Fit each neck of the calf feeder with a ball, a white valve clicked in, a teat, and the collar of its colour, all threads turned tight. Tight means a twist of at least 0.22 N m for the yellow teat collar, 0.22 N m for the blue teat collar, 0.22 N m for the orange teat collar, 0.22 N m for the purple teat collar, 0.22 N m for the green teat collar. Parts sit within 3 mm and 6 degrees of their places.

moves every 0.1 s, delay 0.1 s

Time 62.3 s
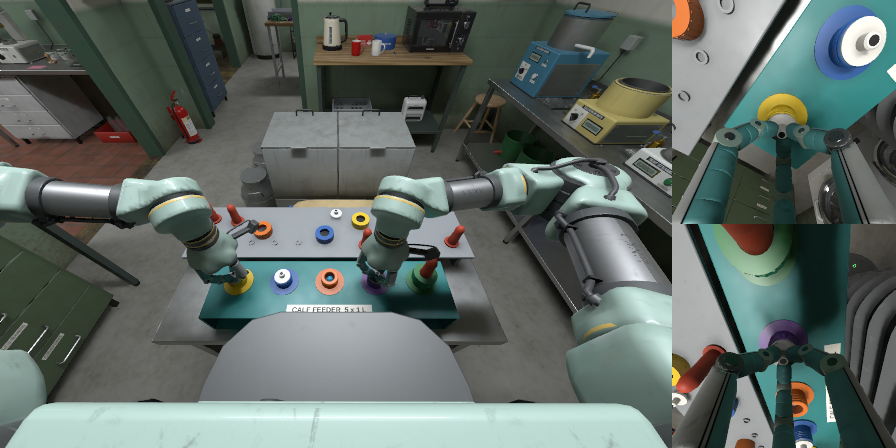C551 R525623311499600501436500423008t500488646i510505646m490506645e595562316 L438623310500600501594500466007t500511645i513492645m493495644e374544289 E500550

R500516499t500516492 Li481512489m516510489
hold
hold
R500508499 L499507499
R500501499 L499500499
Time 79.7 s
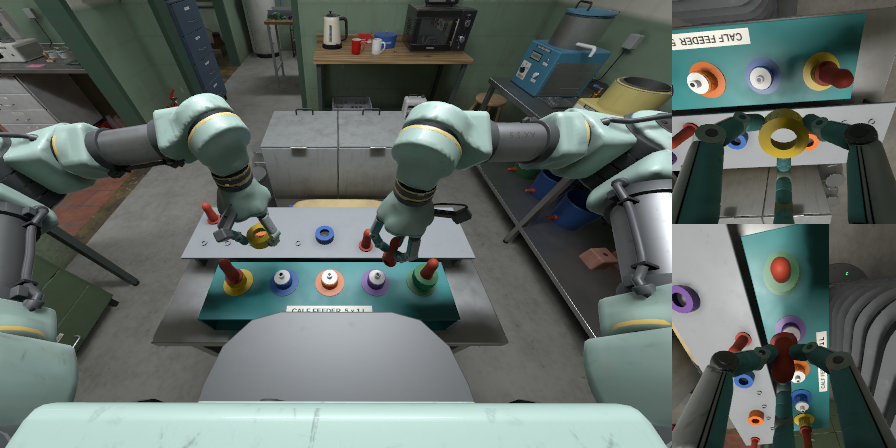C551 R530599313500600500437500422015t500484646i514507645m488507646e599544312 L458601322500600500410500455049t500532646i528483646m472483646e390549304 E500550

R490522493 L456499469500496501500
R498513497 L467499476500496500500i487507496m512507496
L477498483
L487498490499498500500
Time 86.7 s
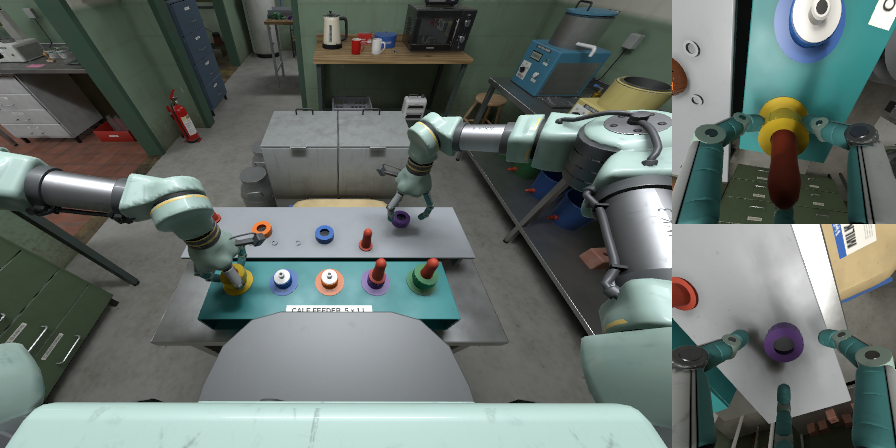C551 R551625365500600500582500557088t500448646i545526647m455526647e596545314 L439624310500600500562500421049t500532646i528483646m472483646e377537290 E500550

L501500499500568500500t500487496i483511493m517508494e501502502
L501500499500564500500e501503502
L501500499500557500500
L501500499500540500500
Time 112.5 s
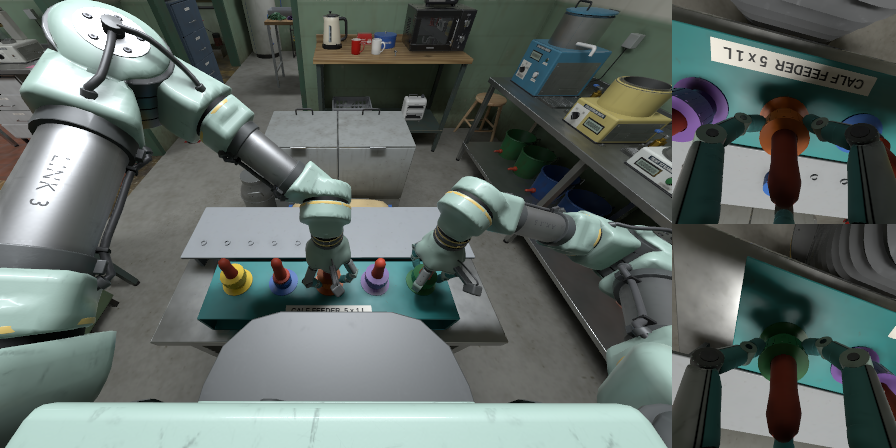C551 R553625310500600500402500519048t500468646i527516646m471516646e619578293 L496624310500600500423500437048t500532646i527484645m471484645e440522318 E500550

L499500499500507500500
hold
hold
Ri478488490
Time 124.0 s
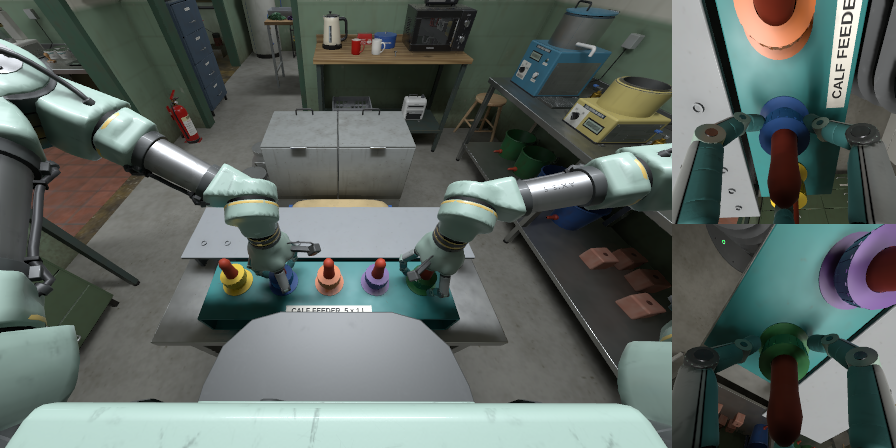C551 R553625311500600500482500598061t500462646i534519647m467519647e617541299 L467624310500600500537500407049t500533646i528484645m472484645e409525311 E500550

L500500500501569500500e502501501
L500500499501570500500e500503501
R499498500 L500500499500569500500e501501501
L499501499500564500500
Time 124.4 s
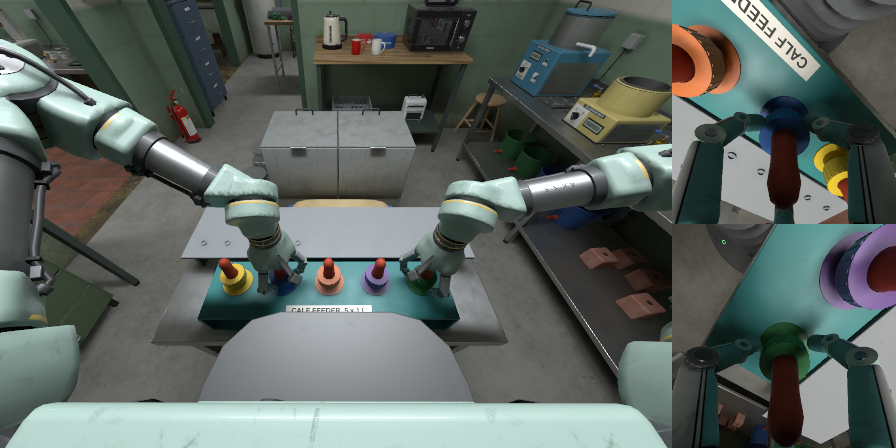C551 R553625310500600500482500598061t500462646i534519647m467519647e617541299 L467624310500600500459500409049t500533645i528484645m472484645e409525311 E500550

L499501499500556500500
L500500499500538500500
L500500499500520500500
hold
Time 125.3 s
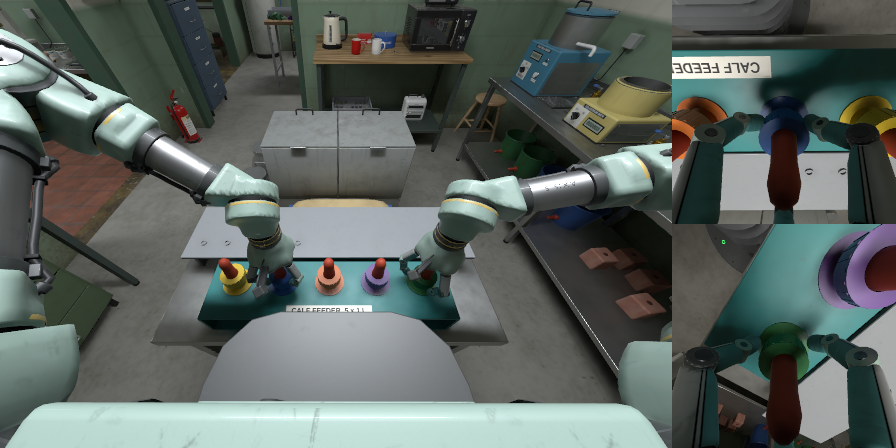C551 R553625311500600500483500598060t500462646i533519647m467519647e617540298 L467624310500600500414500450049t500532645i528484645m472484645e411523311 E500550

R499499499500521500500t500505500i495498500m504498500 L499500499500486500500t500502500i501499500m498499500
R499499499500537500500t500501500i499499500m501500500 L499500499500469500500t500503500i501499500m498499500
R499499499500551500500t500507498i490495497m509495497 L499500499500452500500t500502500
R499499499500560500500t500513495i482490493m517490493 L499499499500440500500m499500500
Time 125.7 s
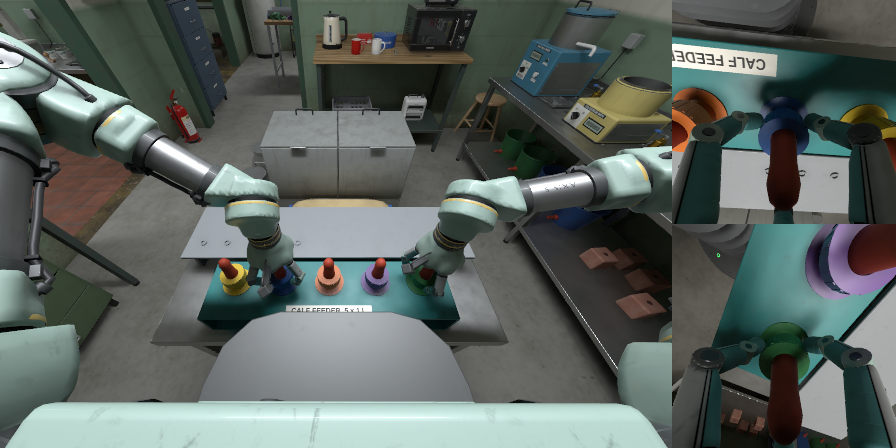C551 R553625311500600500505500600052t500467647i529517647m470518647e618542298 L467624310500600500423500437054t500535646i530483646m471482646e410524311 E500550

R499499499500564500500t500518493i477487489m522486490e503512499 L499499499500435500500
R499499499500565500500i477488490 L499499499500434500500i500499500
R500499499500566500500t500516494 L499499499500433500500i501499500m498499500
R500498498500566500500 L500499499501433500500t500501500
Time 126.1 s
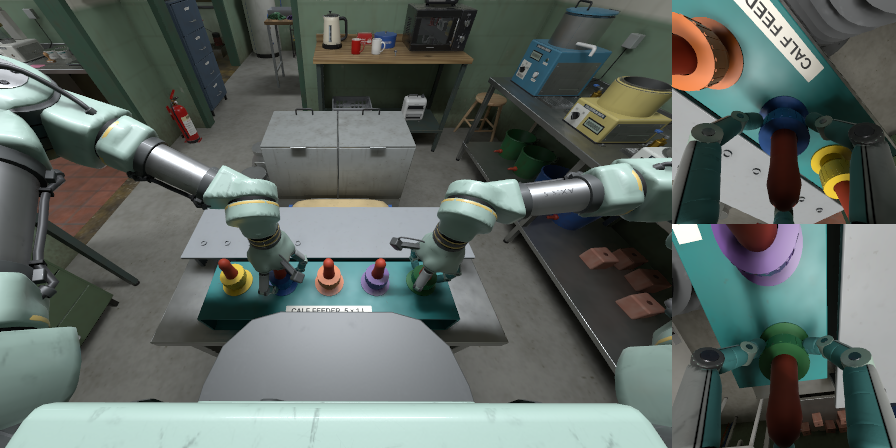C551 R553625310500600500563500578048t500469646i528516646m471517646e619547297 L467624310500600500474500403055t500536646i531482646m470482646e406530311 E500550

R500498498500566500500 L500499499501433500500t500501501i502499501m498499501
R499498498500565500500 L500499498501433500500t500502501
R499498498500565500500 L499499498500433500500
R499498498500565499500 L499499498500433500500m499500500
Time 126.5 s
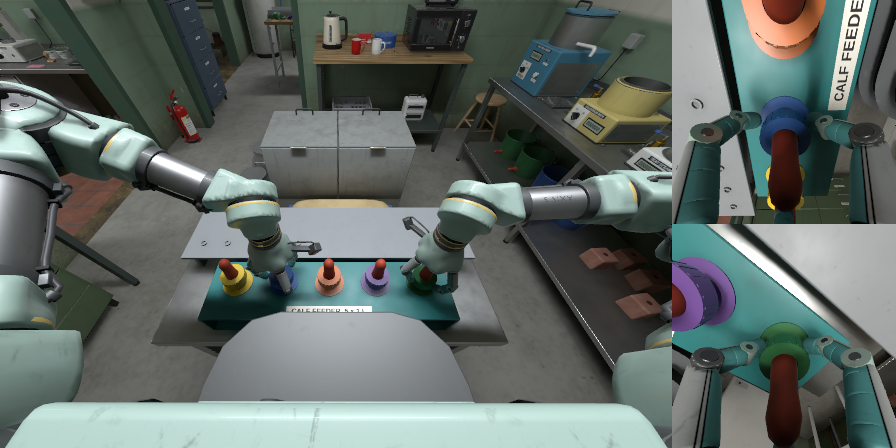C551 R553626310499600500600501503048t500469646i528516646m472516646e620553296 L467624310500600500558500419059t500537646i532481646m468481646e403537311 E500550

R499498498500566499500 L499499498500434500500e493517499
R499498498500566500500 L499499499500434500500
R499498498500566500500 L499499499500434500500
R499498498500566500500 L500499499500433500500
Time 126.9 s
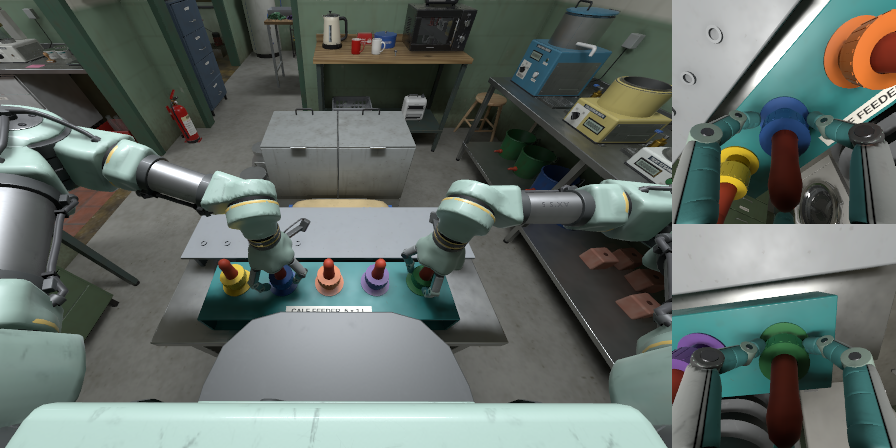C551 R553626311500600500574500433048t500469646i528516646m472517646e621558295 L467624310500600500599500483060t500538647i533481647m467481646e400543310 E500550

R499498498500565500500 L500499499501433500500
R498498498500565500500 L499499499501433500500
R498498498500565500500 L499499499500433500500
R498498498500566500500i477490490 L499499498500433500500
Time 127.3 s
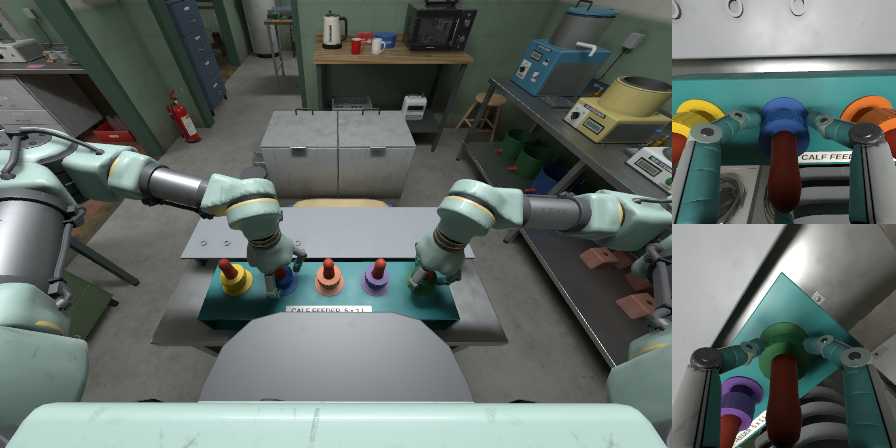C551 R553626311500600500507500400048t500468646i528515646m472516646e621564294 L467624310500600500582500557060t500538647i533481647m467481646e398550310 E500550

R498498498500566500500 L499499498500433500500
R499498498500566500500i475492490m519486491e498516498 L499499499500434500500
R499498498500566500500 L499499499500434500500
R499498498500567500500i473494490m516484492 L500499499500434500500
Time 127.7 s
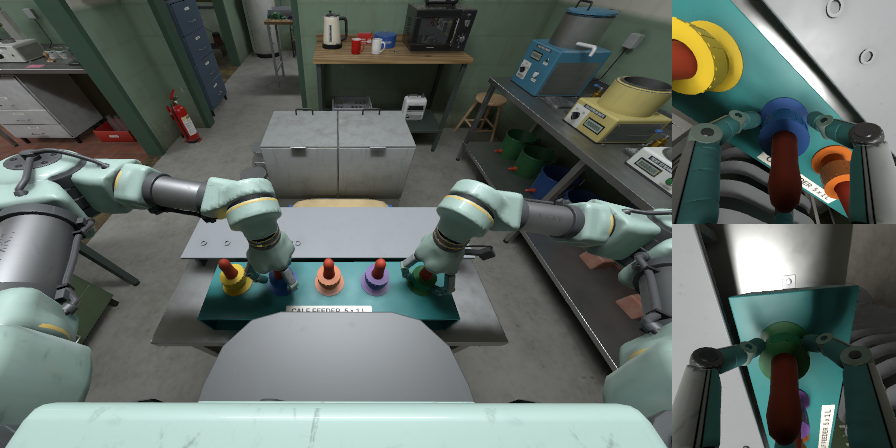C551 R553626311500600500444500417048t500468646i530513646m474518646e621570293 L467624310500600500527500596060t500538647i533481647m467481646e397557309 E500550

R499498497499566500500 L500499498500434500500
R499498498500562500500i472497490m513481492 L500499498500439500500e501517498
R499498499500554500500i472503491m511475492 L499499499500446500500
R498498499500538500500t500517494i471506491m509472492 L499499500500464500500
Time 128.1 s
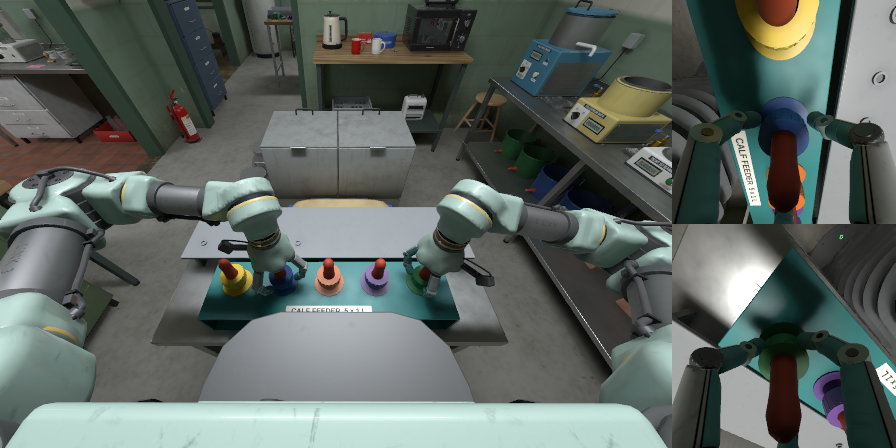C551 R553626310500600500403500478048t500468646i531507646m478524645e620576292 L467624310500600500452500588060t500538647i533481647m467481646e396564308 E500550

Ri473509492m508468491 L499499499500481500500
Rt500518494i475511493m508466491
hold
hold
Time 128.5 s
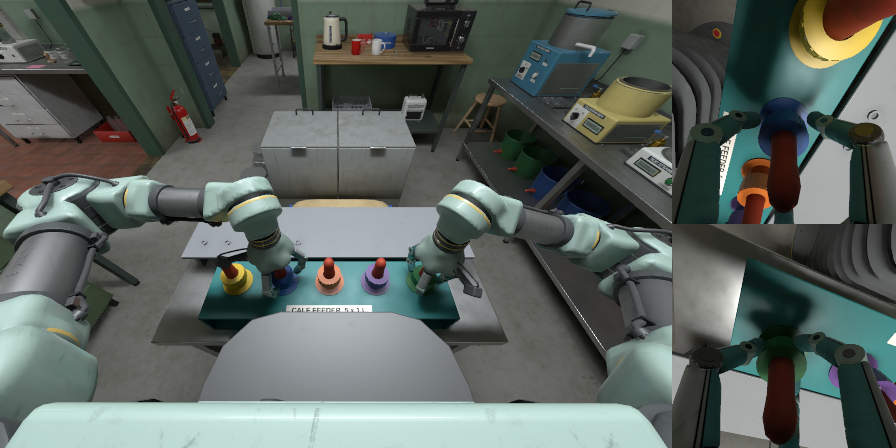C551 R553626310500600499401500516047t500468646i527505645m479527645e619579292 L467624310500600500421500562060t500538647i533481647m467481646e397567308 E500550

hold
R500498502501504500500t500509497i488502497m507483496 L500499499500502500500t500495500i496503500m504502500
R500498502501506500500t500501500i500499500m501500500 L500499499500505500500
R500498502501507500500t500499500i501501500m498501500 L500499499500513500500t500495500i496503500m504502500
R499497502500504500500t500497500i501503500m496500500 L499499499500522500500t500495500i496502500m504502500
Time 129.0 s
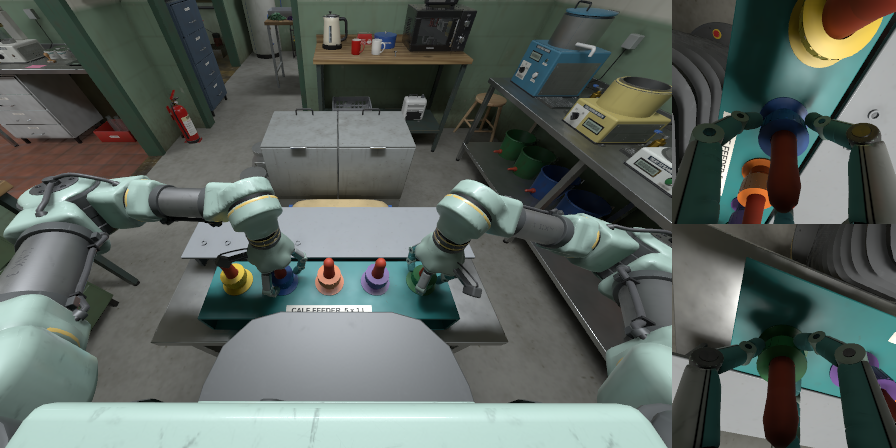C551 R553626310500600500402500518048t500467646i529504645m480528645e619579292 L467624310500600500423500563054t500534647i530483647m469482646e397566308 E500550

R499494501500490500500t500496500i501504500m495500500 L499499499500538500500t500499500i499501500m501501500
R499489500500472500500t500493500i506508500m492499501 L499499499500553500500t500493498i490506497m509505497
R499481500500453500500t500495500i506512501m491496501 L500499499500563500500t500487495i482511493m518510493
R500474499500439500500i504513501m492494501 L500499499500567500500t500482493i478514490m523512490
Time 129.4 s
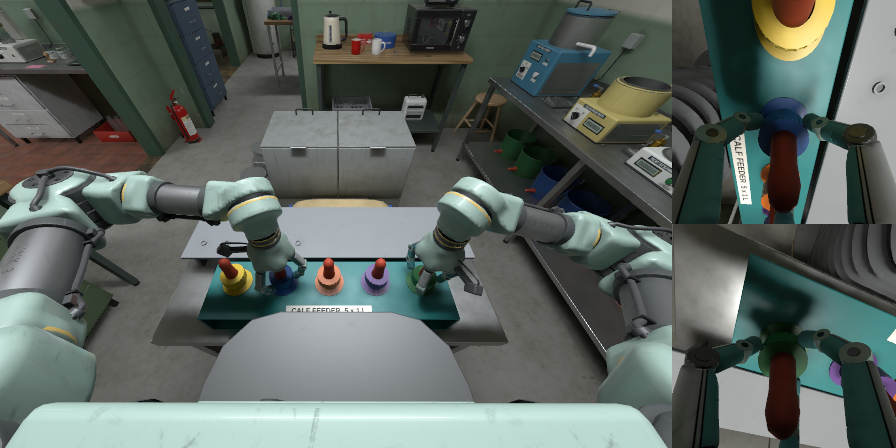C551 R553624311500600500401500510057t500462646i533508645m474528645e619577293 L467624310500600500452500588051t500532647i528483647m470483647e397563308 E500550

R500467499500432500500i500508501m495495501 L500499499500568500500
R500463498500429500500m497497500 L499499499500569500500
R499460498500428500500m498498500 L499499499500569500500t500484494
R498460498500428500500 L499499499500569499500
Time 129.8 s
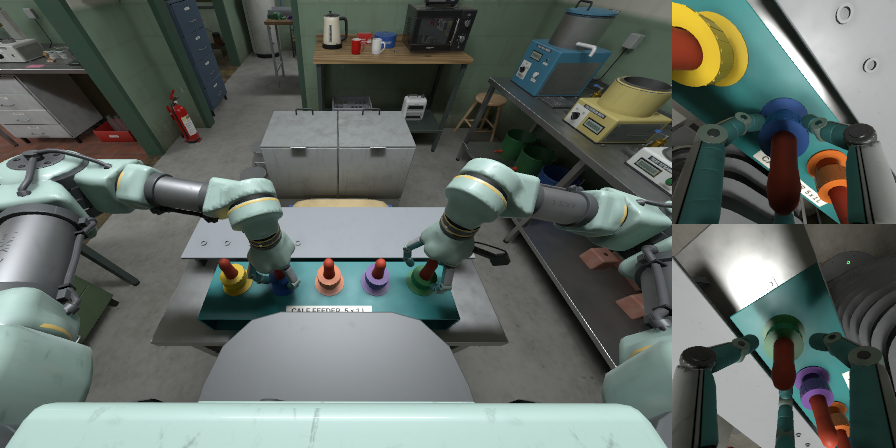C551 R553616310500600500414500449065t500459646i536520646m467522647e620565295 L467624310500600500518500598048t500531646i527484646m471484646e398556309 E500550

R491464499500428500500m499499500 L499499498500569499500
R482470499500427500500 L499498498500569500500
R472480499500427500500 L499498498500569500500
R465489499500427500500 L499499499500569500500e507477502
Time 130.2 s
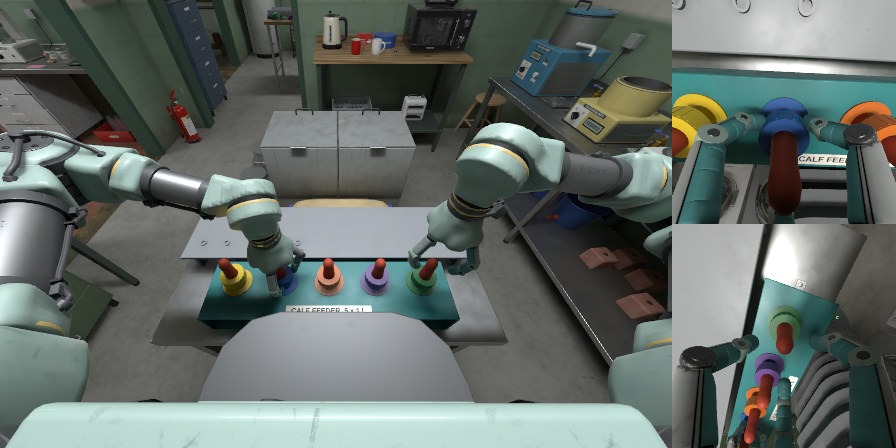C551 R551603310500600500492500400065t500459646i536520647m465520647e619552298 L467625310500600500589500546048t500532646i527484646m471484646e399549310 E500550

R461495499500428500500 L499499499500569500500
R459498499500428500500 L499498499500569500500
R459499499500428500500 L498498499500569500500
R460502499500427500500 L498498499500568500500
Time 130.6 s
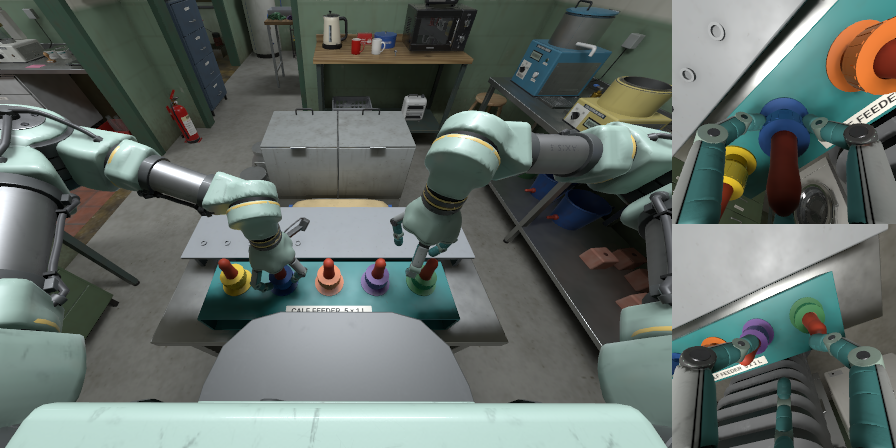C551 R539600310500600500570500428065t500459646i536520647m465520647e608545307 L467625310500600500595500468048t500532646i528485646m471484646e401541311 E500550

R465508499500427500500 L499499499500569500500
R471517499500428500500 L499499499500569500500i479511491m521510492
R482526499500428501500 L499498499500569500500
R491533499500428501500 L499498499500569500500
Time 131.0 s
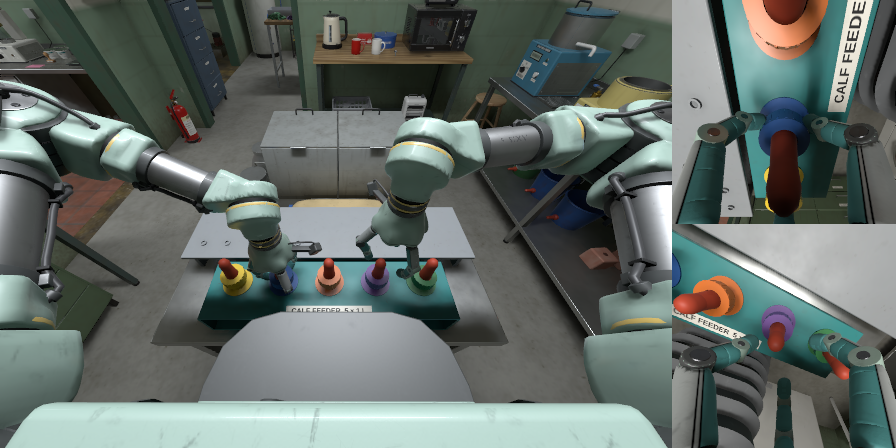C551 R528602310501600500600499495065t500459646i536520647m465520647e596541314 L467625310500600500551500414048t500532646i528485646m471484646e404535311 E500550

R498537498500428501500 L499499499500569500500e511480500
R500538498500427500500 L499499499500568500500
R500533498500427500500 L499499499500563500500
R500527499500429500500 L499499499500555500500
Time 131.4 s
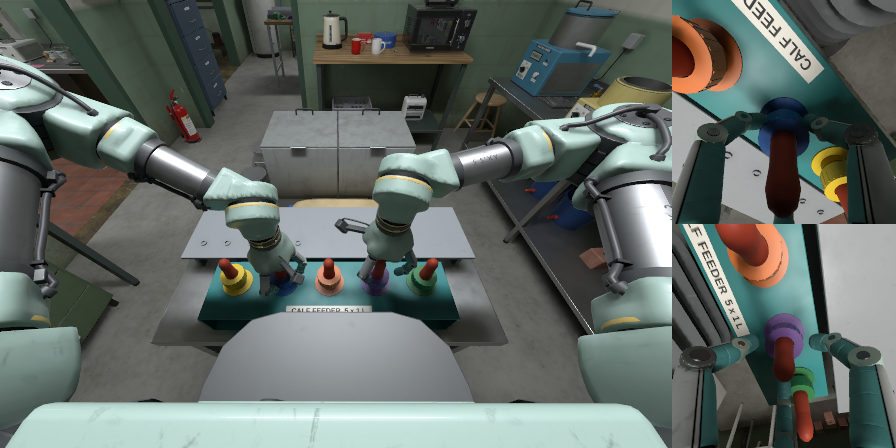C551 R524615310500600500562500578065t500459646i536520647m465520647e592543315 L467625310500600500464500407048t500532646i528485646m472484646e407529311 E500550

R499519499500437501500 L499498499500537500500
R500512499500449501500 Li477511490m520512492
R500506499500467500500
hold
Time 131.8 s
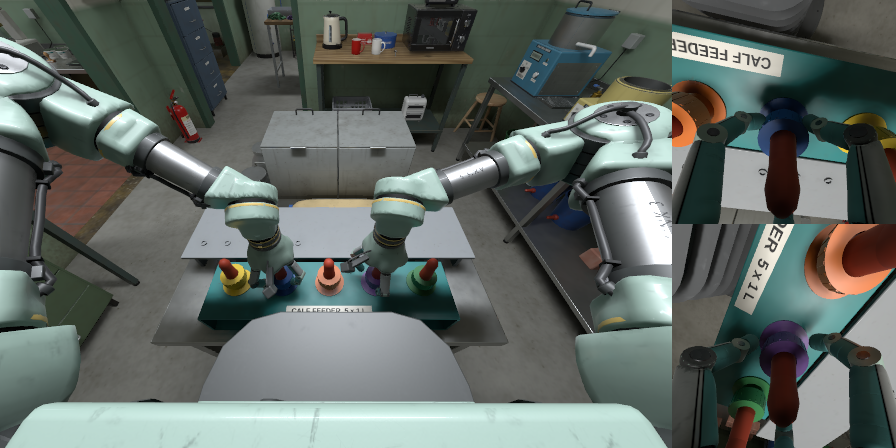C551 R524623310500600500492500600065t500459646i536520647m465520647e590542316 L467625310500600500424500435048t500531646i528485646m472483646e410525311 E500550

hold
hold
hold
R500498499500502500500t500503500i496499500m504498500 L499498500501498500500t500487496i483509493m516509494
R500498499500505500500t500504500i495498500m504497500 L499498500500496500500t500496499i494503499m506503499
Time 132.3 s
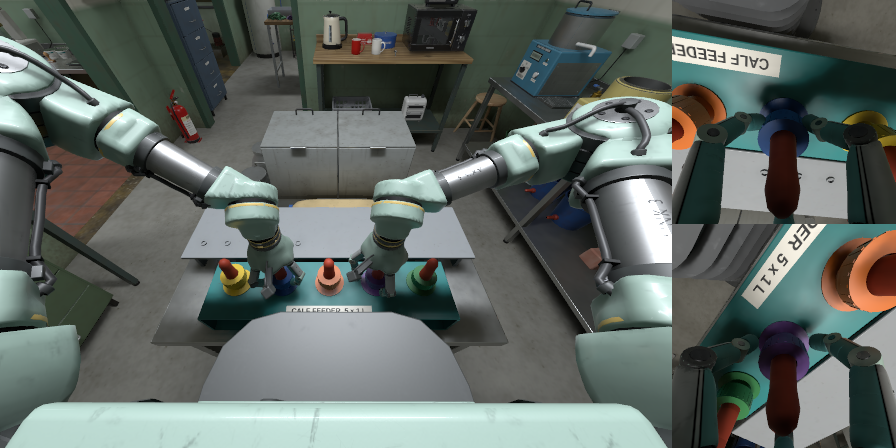C551 R524624310500600500477500597065t500459646i536520647m465520647e590542316 L467625310500600500423500436048t500531646i528484646m471484646e410525311 E500550

R499499499500512500500t500504500m504497500 L500498500500492500500t500501500i501500500m499500500
R499499499500521500500t500504500i496498500m504497500 L500499500500486500500t500502500i501499500m498499500
R499499499501538500500t500504500i496498500m504498500 L500499500500469500500t500503500i502498500m497499500
R500499499501554500500t500504500i496498500m501500500 L500499499500451501500t500503500m497499500
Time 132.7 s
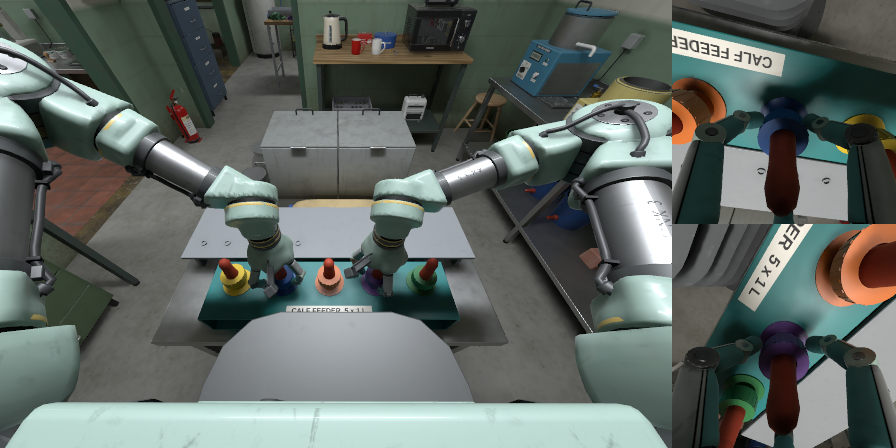C551 R524624310500600500485500599056t500463646i531518647m469518647e590543317 L467625310500600500426500432052t500533646i531484647m471482646e409525311 E500550

R500499498500564500500t500499500i496498500m499500500 L500499499500439501500i501498500
R500499499500568500500t500500501i499499500m501498500 L500499499500434500500
R500499499500570500500t500507498i491495497m510493497 L500499499500433500500t500501500
R500500499500570500500t500514496i483491493m519488493 L500499499501432500500t500502500i501499500
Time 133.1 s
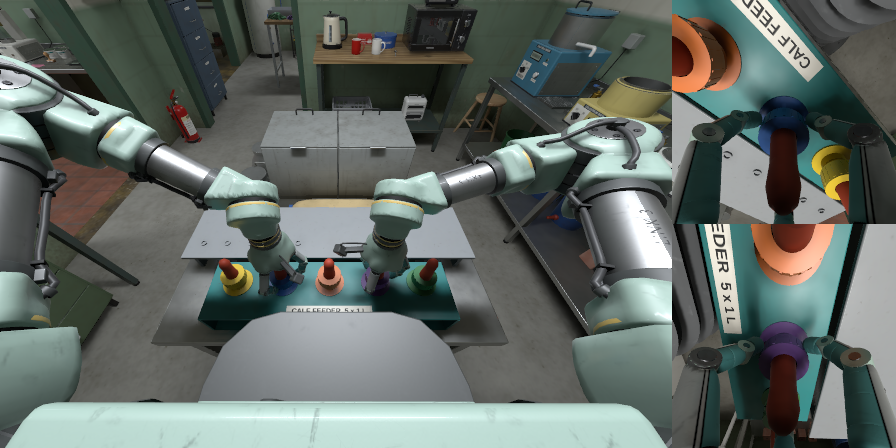C551 R524624310500600500553500585053t500465647i529516647m469519647e592549316 L467625310500600499482499402058t500536646i532482647m468481646e406530311 E500550

R500500498500570500500t500518494i477488490m524485490 L500499498500432500500
R500499498500570500500t500516494 L500499498500432500500e494517500
R500499498500570500500 L500499498500432500500m499499500
R500499498500570500500m522485490e502528496 L500499499500432500500
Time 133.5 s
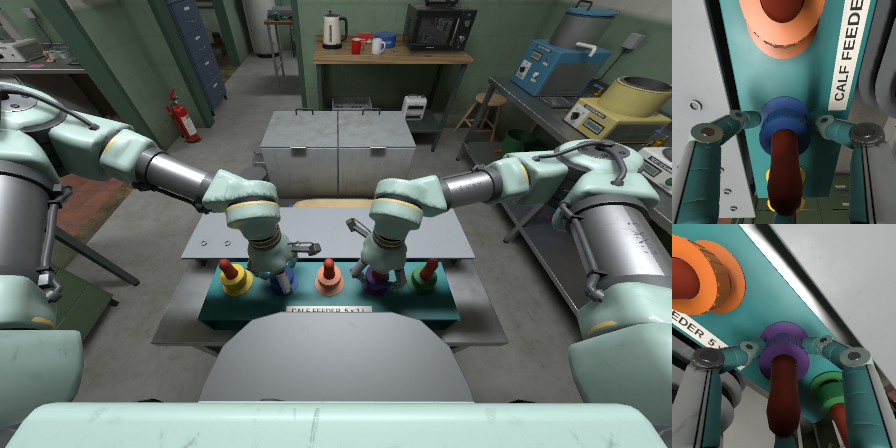C551 R524624310500600500598500519048t500469646i528515646m472518647e593556315 L467625310500600500558500418060t500538646i533481647m468481646e403537311 E500550

R500499498500570500500 L500499499500432500500
R499499498500570500500i477490490m521485490 L500499499500432500500
R499499498500570500500 L499499499500432501500
R499499498500570499500 L500499499500432501500
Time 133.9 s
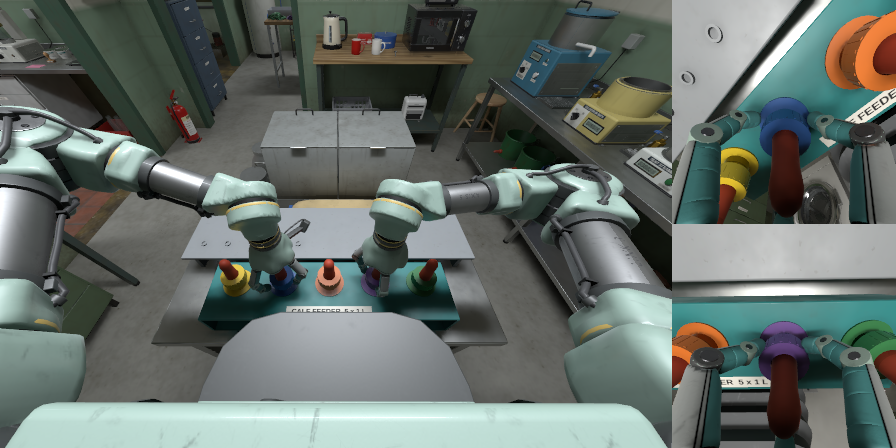C551 R525625310500600500581500441048t500468646i528514646m472518646e594566314 L467625310500600500599500484061t500538646i533481647m467481646e400543310 E500550

R499499498500570499500 L500499499500432500500
R499499498500570500500 L500499499501433500500
R498499498501570500500 L499499498500433500500
R498499498500570500500e496520497 L500499498500432500500
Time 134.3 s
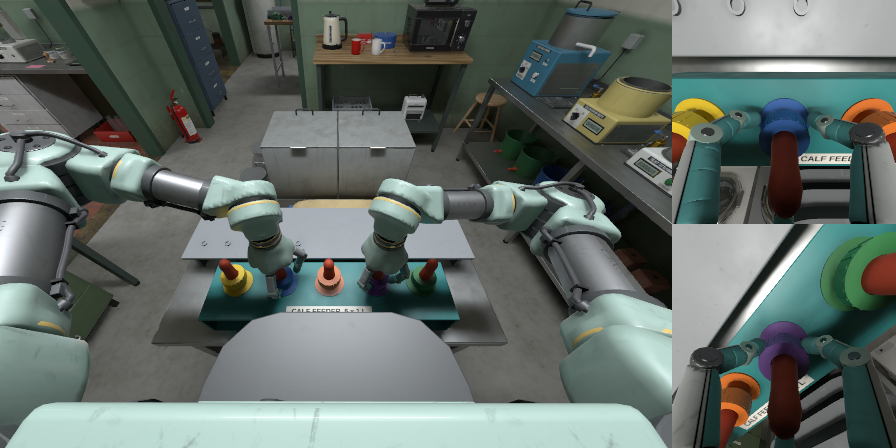C551 R525625310500600500522500402048t500468646i528514646m472518646e594574313 L467625310500600500586500551061t500538646i533481647m467481646e398551310 E500550

R498499499500570500500e497511499 L500499498500432500500
R499499499500570500500e498504500 L500499499500432500500
R499498499500570500500e499501500 L499498499500432501500
R499499499500569500500e499500500 L499499499500432500500
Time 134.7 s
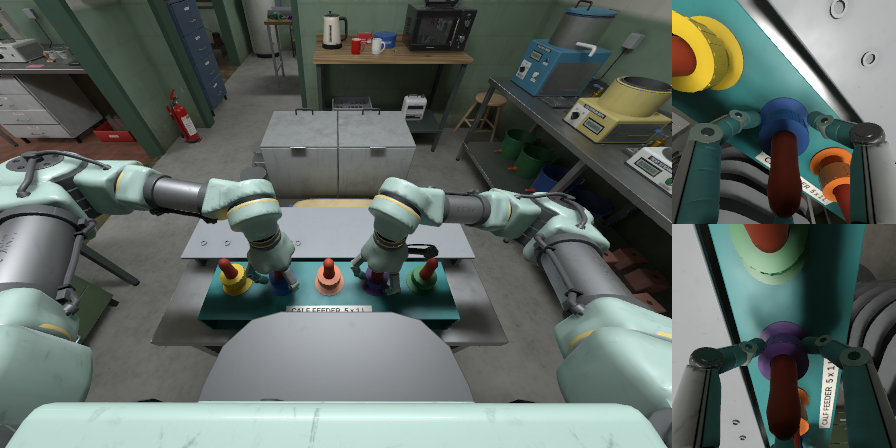C551 R525625310500600500435500424048t500468646i528514646m472517646e593578312 L467625310500600500514500599061t500538646i533481647m467481646e397558309 E500550

R499499499500564500500e499501500 L500499499500432500500
R499499500500556500500 L500499499500433500500
R499499500500538500500i477491491 L500499499500438500500
L500499499500446500500
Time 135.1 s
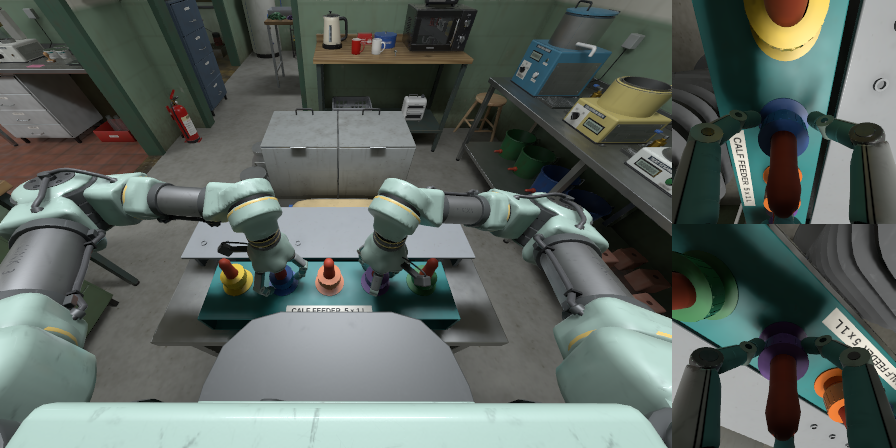C551 R525625310500600500402500481048t500468646i528514646m472517646e593579312 L467625310500600500448500585061t500538646i533481647m467481646e397565308 E500550

L500499499500464500500
hold
L500499499500494500500
hold
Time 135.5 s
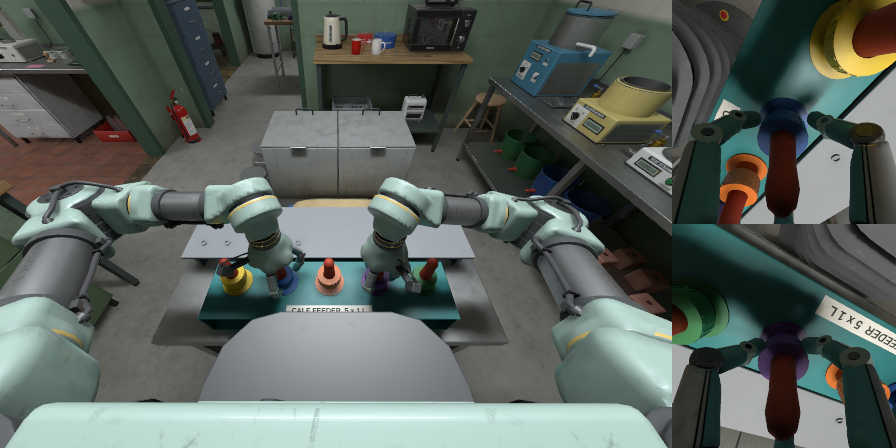C551 R524625310500600500400500506048t500468646i528514646m472517646e593580312 L467625310500600500409500542061t500538646i533481647m467481646e397570307 E500550

hold
hold
R500498500500498500500t500508497i488496496m511492496 L500499499500502500500t500495500i495503500m504502500
R500498500500496500500t500501500i499500500m501500500 L500499499500505500500
R500498500500492500500t500499500i501501500m499501500 L500499499500512500500i495503500m504503500
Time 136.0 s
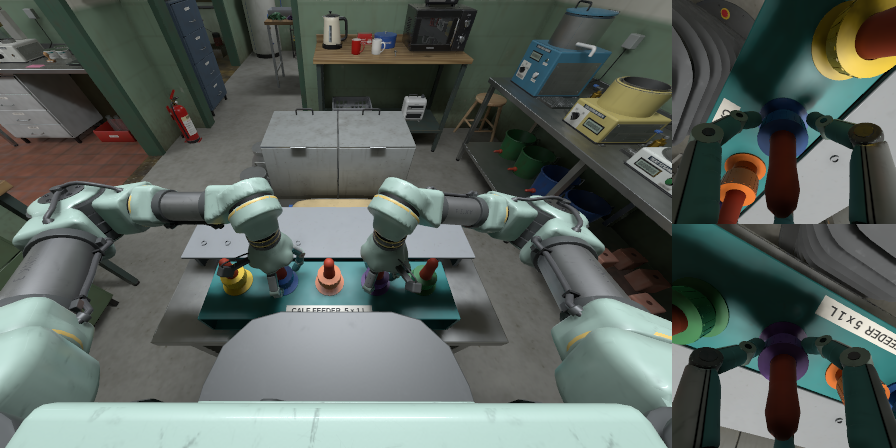C551 R524625310500600500400500506049t500467646i528514646m471517646e593580312 L467625310500600500409500541056t500536646i531482647m468481646e397570307 E500550

R500498500500486500500t500498500i502501500m498502500 L500499499500521500500t500496500i499500499m500501500e501489502
R500498499500469500500t500497500i503502500m497502500 L500499499500537500500t500496500i500500499m499500500
R500498499500452500500 L500499500500551500500t500501500i499501499m501499500
R500499499500439500500t500498500 L500499499500561500500t500495498i490507497m510505497
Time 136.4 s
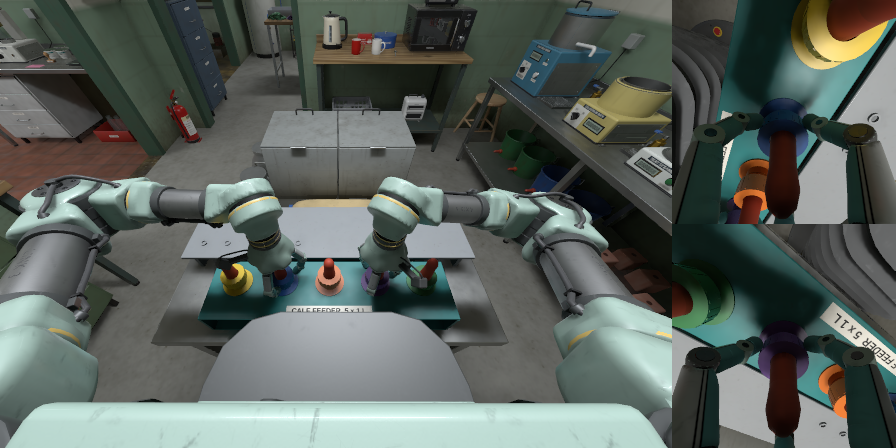C551 R524625310500600500401500483056t500464646i531516646m469519647e593578312 L467625310500600500425500566053t500532647i530482646m468483647e397567308 E500550

R500499498500434500500t500499500i502501500 L500499499501565500500t500488496i482511494m519510494
R500499498500433501500i501502500m499500500 L500499499501566500500t500482494i477514491m523513491
R500499499500433501500t500499500i501502500 L500498499500566500500m523512491
R500499499500433500500 L500498499500566500500
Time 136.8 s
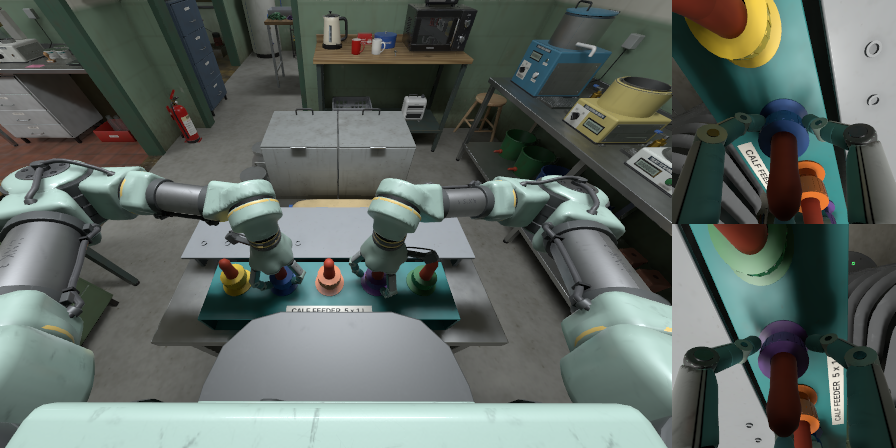C551 R524625310500600500441500420059t500463646i533518646m468520647e594570314 L467625310500600500490500600049t500531646i527484646m470484646e397560309 E500550

R500498499500432500500 L500499499500566500500
R500498499500432500500 L500499498500566500500
R500498499500432500500 L500498498500566500500i480513491
R500499499500433500500 L500499498500566500500
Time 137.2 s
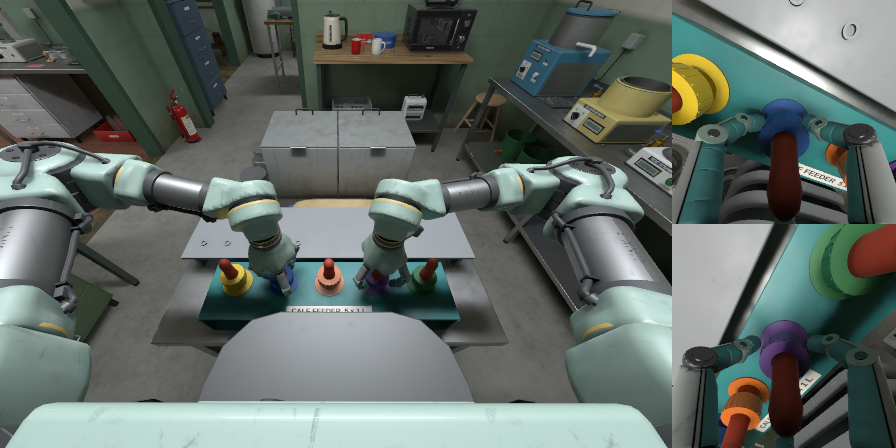C551 R524625310500600500516500401060t500462646i533519646m467520647e594562315 L467625310500600500562500578048t500532646i527484646m470484646e398553310 E500550

R500499499500433500500 L499499498500566500500
R500499498500433501500 L499499498500566500500
R500498499500432501500 L499498498500566500500e505478501
R500498499500432500500 L499499498500566500500
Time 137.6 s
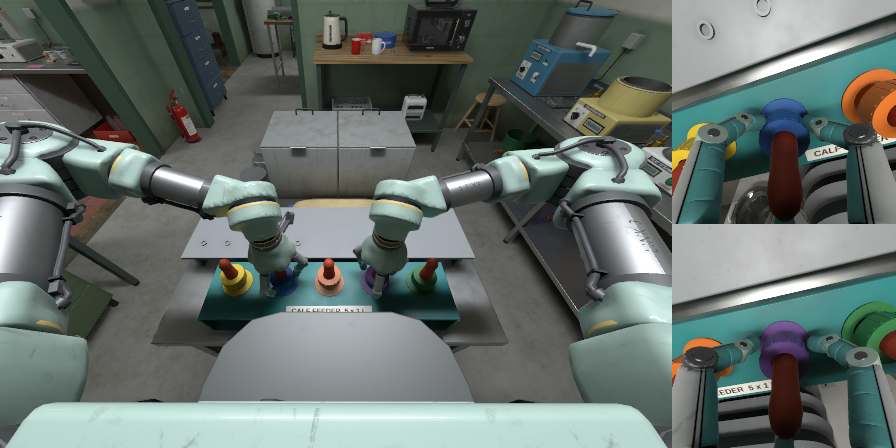C551 R524625310500600500581500441060t500462646i533519646m467520647e593554316 L467625310500600500599500513048t500532646i527485646m470485646e400547310 E500550

R500498499500432500500 L499499499500566500500
R499499499500433500500 L499499499500566500500
R499499499500433500500 L498499499500566500500
R499499499500433500500 L498499499500566500500
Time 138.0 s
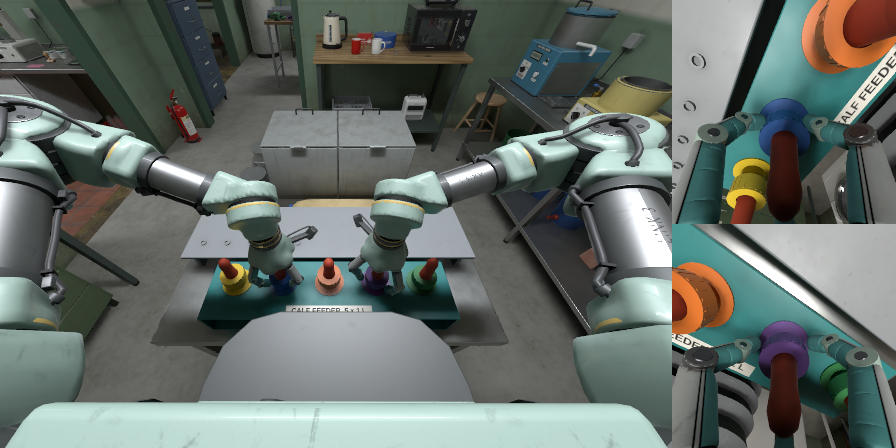C551 R524624310500600500599500517060t500462646i533519646m467520647e591546316 L467625310500600500580500440048t500532646i528485646m471485646e402540311 E500550

R500499499500432500500 L498499499500566501500i478511491m521511492
R500499499500432500500 L499499499500566501500e512479502
R500499499500432500500 L499499499500566500500
R499498499500433500500 L499499500500566500500
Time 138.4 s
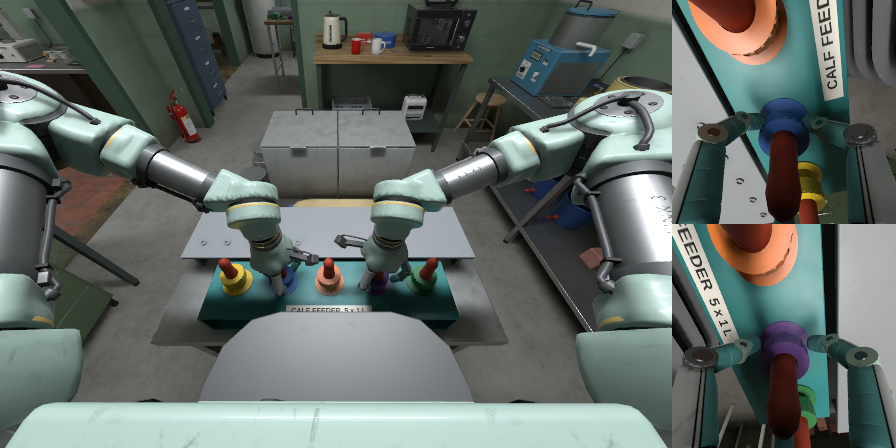C551 R524624310500600500557500582060t500462646i533519646m467520647e589540316 L467625310500600500515500401048t500532646i528485646m471484646e405534311 E500550

R499498499500434500500 L498499500500566500500
R500499499500438500500 L498499500501561500500
R500499499500446500500 L499499500501553500500
R500499499500463500500 L499499500500535500500
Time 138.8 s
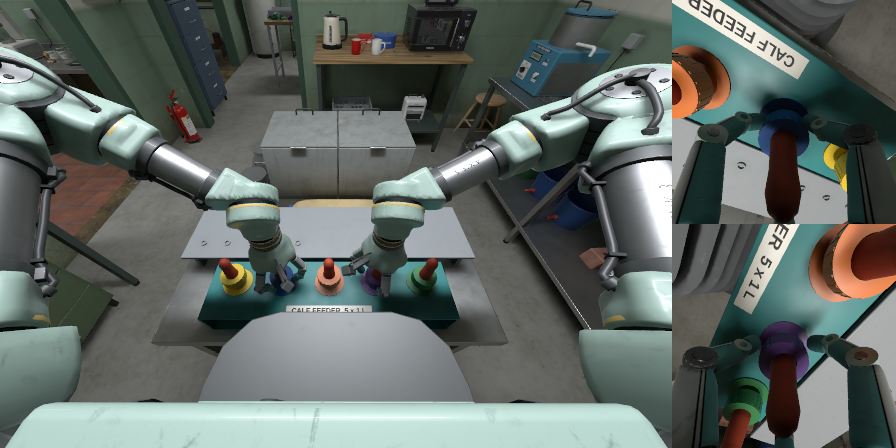C551 R524624310500600500494500600060t500462646i533519646m467520647e586534316 L467625310500600500451500413048t500532646i528485646m471484646e408528311 E500550

L499499500500519500500
hold
hold
Li477511490m520513492
